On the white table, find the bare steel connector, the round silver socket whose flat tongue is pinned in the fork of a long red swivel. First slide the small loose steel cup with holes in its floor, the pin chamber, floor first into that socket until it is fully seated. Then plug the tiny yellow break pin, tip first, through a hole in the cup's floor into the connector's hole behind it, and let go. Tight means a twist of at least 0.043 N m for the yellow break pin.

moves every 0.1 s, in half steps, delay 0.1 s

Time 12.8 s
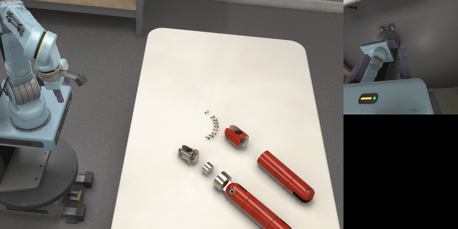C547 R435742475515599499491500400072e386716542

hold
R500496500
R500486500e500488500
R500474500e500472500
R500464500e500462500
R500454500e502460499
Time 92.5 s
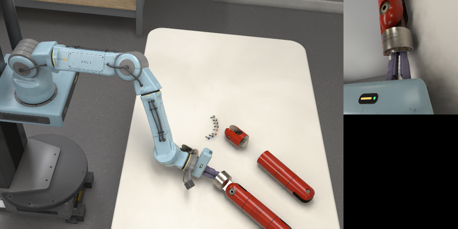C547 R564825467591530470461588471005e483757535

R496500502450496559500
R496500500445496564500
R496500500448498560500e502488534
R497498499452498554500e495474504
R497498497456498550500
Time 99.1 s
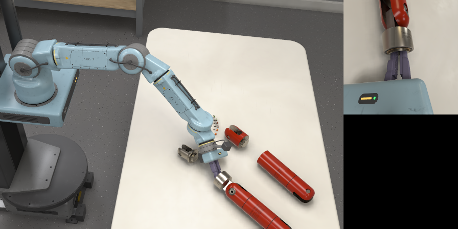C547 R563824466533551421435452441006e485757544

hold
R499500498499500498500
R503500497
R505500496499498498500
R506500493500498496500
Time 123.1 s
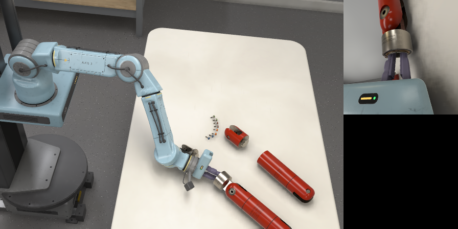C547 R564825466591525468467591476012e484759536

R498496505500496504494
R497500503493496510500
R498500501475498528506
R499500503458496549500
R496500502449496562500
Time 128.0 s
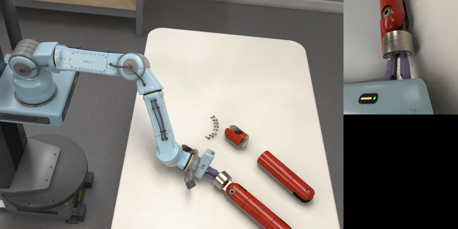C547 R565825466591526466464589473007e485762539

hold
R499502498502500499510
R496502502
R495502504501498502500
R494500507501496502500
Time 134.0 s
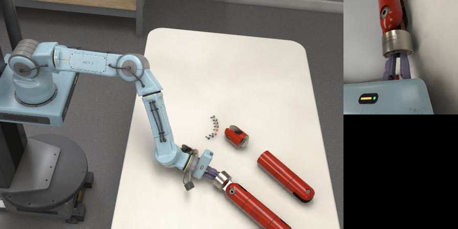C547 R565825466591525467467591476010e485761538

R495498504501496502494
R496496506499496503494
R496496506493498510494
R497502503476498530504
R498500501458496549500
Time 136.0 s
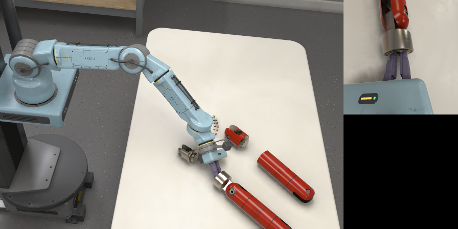C547 R563824465534550420436450441008e486758546

R503500497497498499500
R504502494498498496500
R506502493503498492500
R506502493510500487500
R504504494516500482500
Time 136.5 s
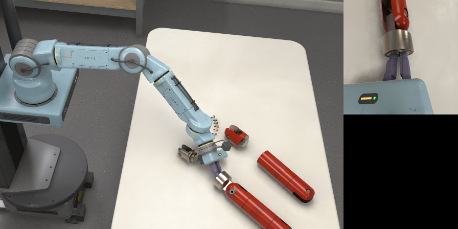C547 R564824465538549421435454440008e486759547

R502504495516500482500
R502502495513502485497
R502502495509502490500
R503502497506500493497
R501502497513500485497
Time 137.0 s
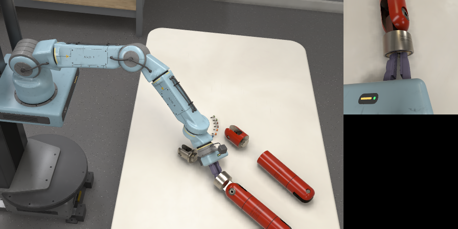C547 R564824465544552427429470436007e485757546

R501504497525502472500
R501506497534504459500
R502506499543504453500
R502506499545502449500
R502506499546502447500
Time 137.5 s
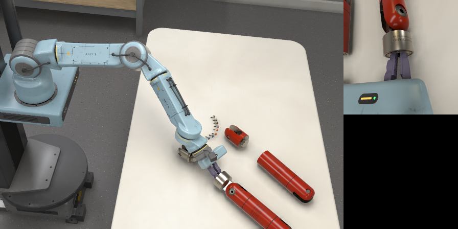C547 R564825465560554442425513435007e486758550

R504504500548504446500
R504504498550504445500
R504504500553504442500
R504502500550504445500
R504502498542502455500
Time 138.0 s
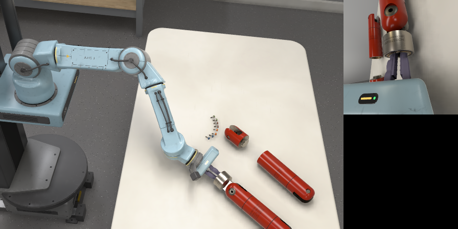C547 R565825465585537461448575458007e486760544

R504502498529502467500
R502502499519502479500e495506485
R502502499510502489500
hold
R501502497502500499500
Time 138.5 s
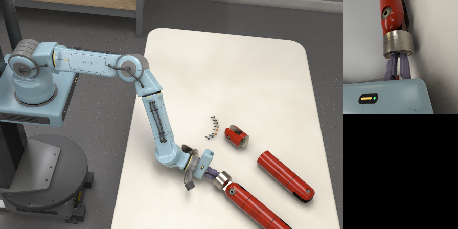C547 R565825466591524466467591475007e484760537

hold
hold
R500502500501502502505
hold
R497502503503498501500
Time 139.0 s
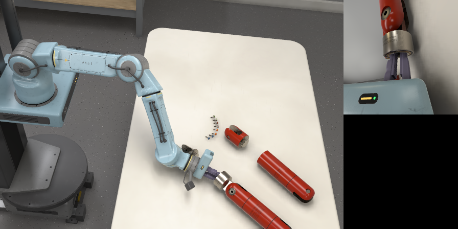C547 R565825466591524466467591476008e484760536

R493500505503496501500
R493500505
R496498506500498500497
R498498505499496503500
R497500503493496510500
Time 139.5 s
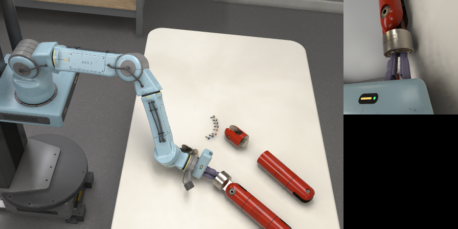C547 R564825467591525469466591476004e484759536

R498500501475496528504
R496500502456496550500
R496500502447496563500
R497500499444498566500
R497500497446498561500e501486528
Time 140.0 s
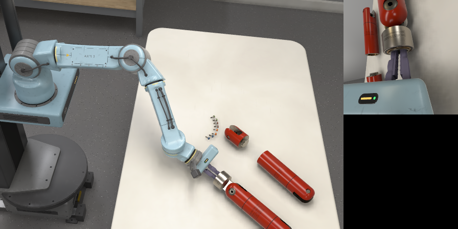C547 R563825467578548460437558448006e486758546

R497500497450498555500e496472500
R497498497454498553500
R499498498455498551500
R500494496454498549500e492486473
R498494496455498551500
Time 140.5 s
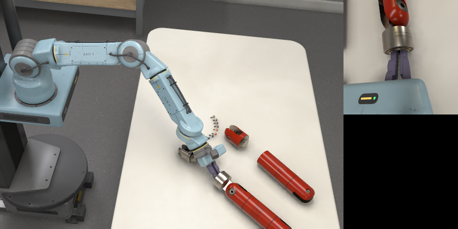C547 R563825466551557436426492434006e485753547

R499496498459498546500
R499500498467498534500
R499500498478498520500
R501498497491500509500
R498498496499500503504
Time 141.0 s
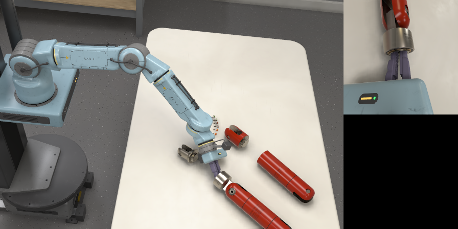C547 R563824466535550421436451441006e485757545

R499502498500500500500
R499500498
R503502497499500498500
R504502494500498496500
R506502493502498495500
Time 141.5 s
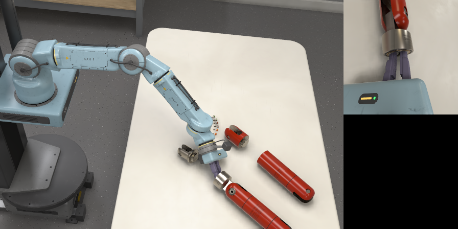C547 R563824465535549420436450441008e485758545

R505502491507500490500
R506502493514500483500
R504504494517500479500
R502502495514500483500
R503502497509502490495
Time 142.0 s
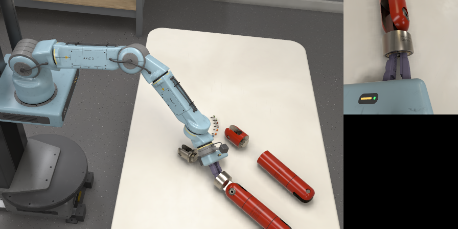C547 R564824464542551425431465437009e485756544

R501500497506502493500
R501500497510500489500
R502502499520500476500
R502504499530502465500
R502504499538504457500
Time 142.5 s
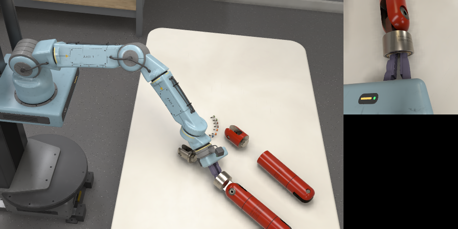C547 R564825464548554431427480434007e485755545

R502504499540504456500
R503504501540504456500
R503504501544504450500
R503502501546504447500
R503502501550502445500
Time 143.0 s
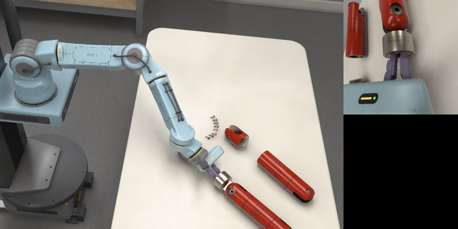C547 R565825465572549451431543442007e487763552

R504502500553504442500
R504500500548504446500
R502500499541502458500
R501500497527502473500
R501500497518502481500
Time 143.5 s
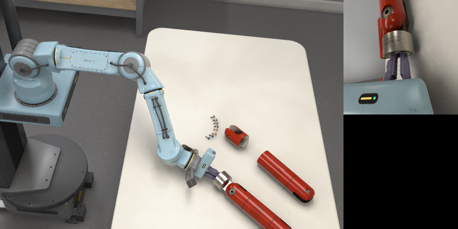C547 R565825466589530465459586468007e485762541

R502500499509502490500
hold
hold
hold
R499502498500500500510
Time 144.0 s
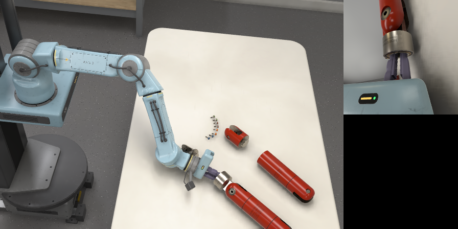C547 R565825466591524467467591476007e485762538

R498502501
R495502502502500499500
R494500507503498501500
R493498505501496502500
R496498506500496500494
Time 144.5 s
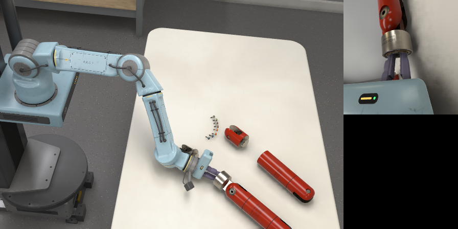C547 R564825466591525468466591476012e485761538

R496496506499498503494
R496496506493498510500
R498500501476496530505
R498500501458494549500
R496500502447496563500
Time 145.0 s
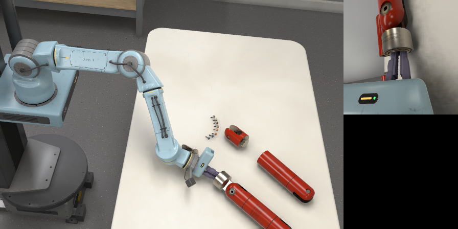C547 R564825467589532468458585468005e485760541

R496500500442498567500e505492550
R497498497443498564500e499478522
R498498496449498558500e495470498
R499498498454496553500e491466480
R497496499453496551500
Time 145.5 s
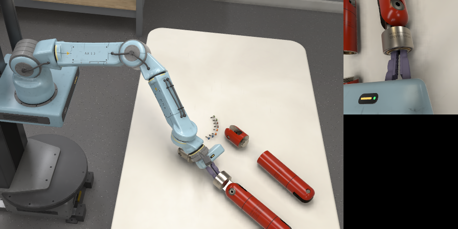C547 R563825467561557445425517436005e486756550

R498496496453498551500e492486473
R499496498451498552500
R497500497456498550500
R499500498469498533500
R500498496481500517500
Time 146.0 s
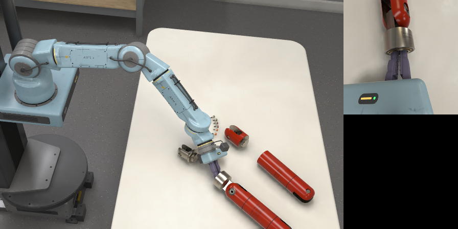C547 R563824466537552423434457439005e485755545

R501500497492500508504
hold
R498498496
hold
R502500495499498498500
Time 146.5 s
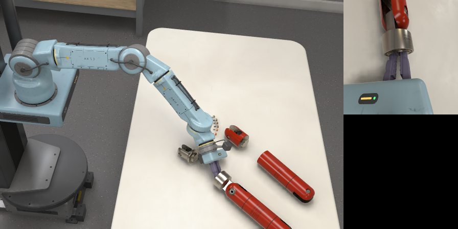C547 R563824465535550420436450441008e486758545

R504500494498498496500
R506500493501500493500
R506502493508500488500
R504502494515500480500
R503502497517500479500
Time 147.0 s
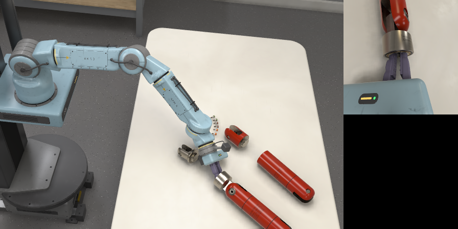C547 R564824464539550422433457439009e486758545

R503502497513500485503
R501502497509502490495
R501502497506502493495
R502502499511500486500
R502502499524500474500
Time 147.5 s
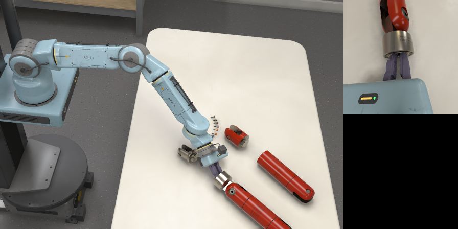C547 R564824464545552427429472436008e485756545

R502504499532502464500
R502506499540504456500
R503504501542504455500
R503504501543504453500
R503504501545504448500
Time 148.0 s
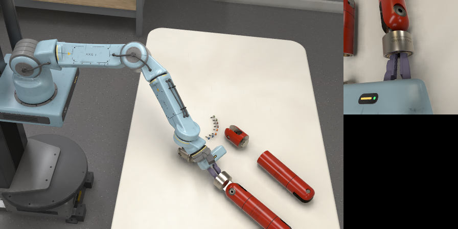C547 R564825465563554444426521436007e487760551

R503502501546502447500
R503502501551502442500
R504502500553504442500
R504500500547504449500
R504500498538502462500
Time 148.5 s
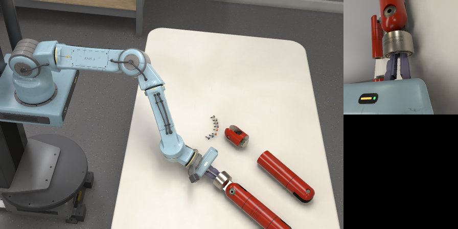C547 R565825465586534463452579461007e486761543

R502500499524502474500
R502500499513502485500
R502500499508502492500
hold
hold
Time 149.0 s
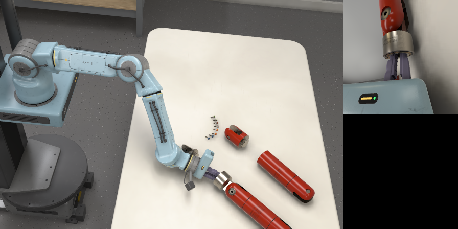C547 R565825466591524466467591476007e484760536

R499502498500500500510
R498502501
R495502504500498500500
R494500507
R493498505503498501500
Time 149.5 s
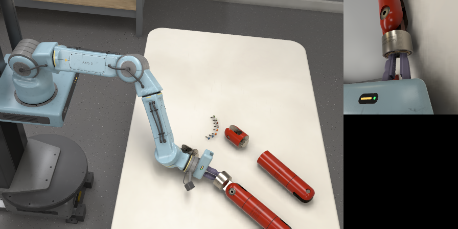C547 R565825466591524467467591476011e484760536

R496496506501498502494
R496496506499498503494
R496496506492496508494e503498516
R497500503476496530500
R498502501457496552505
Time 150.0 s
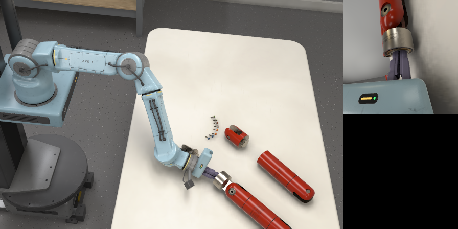C547 R564825467590529468462588471002e484759538

R496500502446496561500
R496502500441496565500e507498550
R497498499443498564500e500482529
R498496496449498558500e495470502
R497498497452498554500
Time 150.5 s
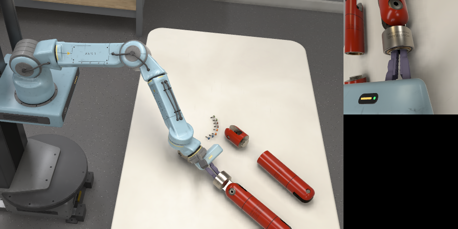C547 R563825467566555449427529438005e486758550

R497498497454498553500
R499496498453498551500e494486467
R500492496452498550500
R499498498460498544500
R500500496471498533500
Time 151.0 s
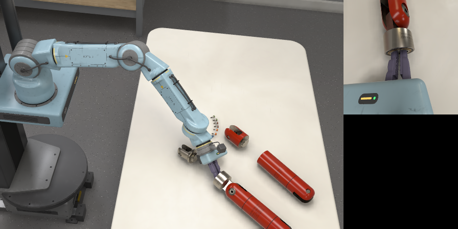C547 R563824466541553426431465437005e485754545

R500500496482500519500
R499500498492500508504
hold
hold
R501500497501500497500
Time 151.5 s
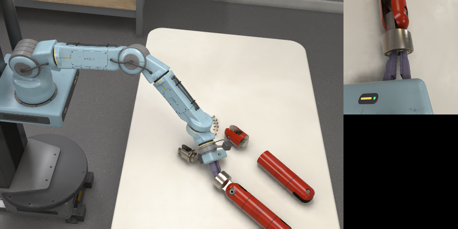C547 R563824465535549420437449441008e486758545

R503500497
R504500494501498497500
R507502490502498495500
R505502491508500488500
R504502494515502480500
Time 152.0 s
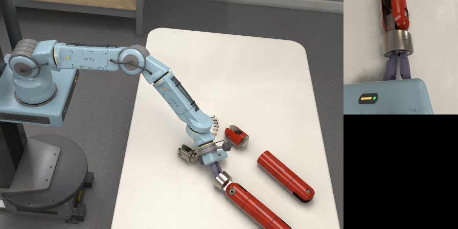C547 R564824465538549421435453440008e486758545

R502502495517502479500
R502502495513500485503
R502502495507500490495
R503502497504500494500
R503502497511502486500
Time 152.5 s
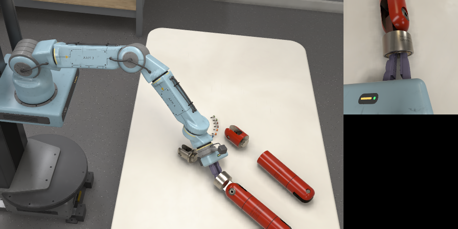C547 R564824464544552427430469436009e485756545

R502502499525502473500
R502504499534502463500
R502506499538502457500
R502506499539504454500
R503506501543504453500
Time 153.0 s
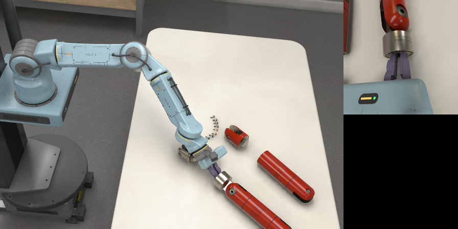C547 R564825465559554440425509434007e486759550

R504504500547504449500
R504504498547504449500
R504502500550502445500
R504502500553502442500
R504502500545504449500
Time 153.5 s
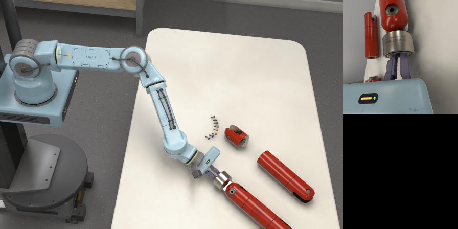C547 R565825465583540460444569454007e486762547

R504500498537504460500
R502500499525502473504
R501500497513500485500
R501500497506500493500
hold
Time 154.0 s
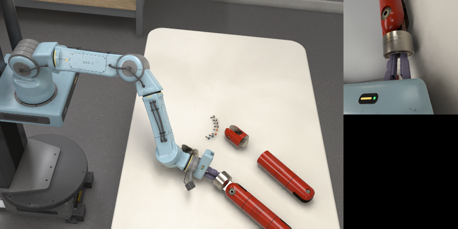C547 R565825466591524467467591475007e485761538

R501500497502502499500
hold
hold
hold
R499502498500502500510
R498502501
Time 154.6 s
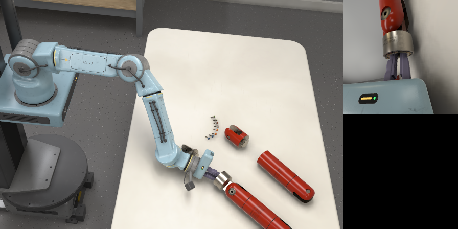C547 R565825466591524467467591476007e485761537

R495502502500500500500
R493500505501496502500
R496498506
R498496505500498500494
R498496505499498503494
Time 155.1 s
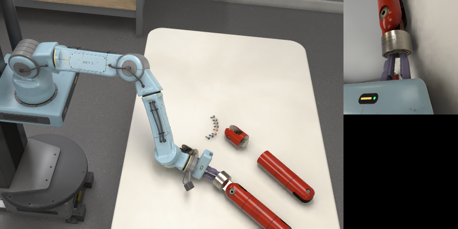C547 R564825466591525467466591476012e485761537

R496496506493496510500
R497502503476496530504
R498500501458496549500
R498500501448496560500
R496500500440496568500e506492548
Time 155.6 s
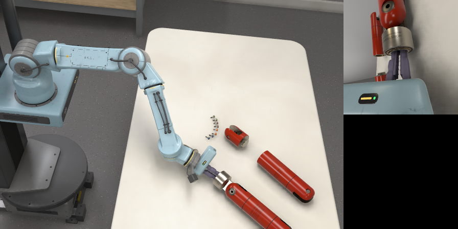C547 R564825467583541463445571456005e486759544

R497498499441496565500e500480524
R497496497449498558500e495470502
R497498497452498554500
R499496498454498553500
R498498496453498551500e493486470
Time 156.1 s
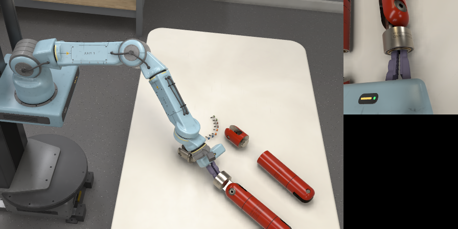C547 R563825467555557439425502434005e486755549

R500492496452498550500
R500500500460498544500
R498500496473500532500
R498498496484500518500
R499500498492498506505
